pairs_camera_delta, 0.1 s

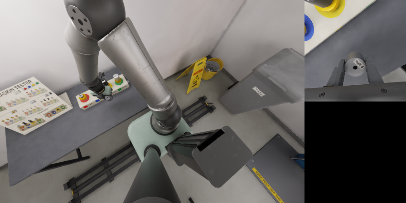R -301 -26 693, 0 37 93, 100 -2 0, 37. Base. Camera 756, 0 -37 -93

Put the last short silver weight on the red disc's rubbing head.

position x=-46 y=-7 z=-15 rotation rx=+0.3 ry=+8.8 rz=+22.7 grip=-9 | base forward=+0 left=+0 turn_left=+0.0
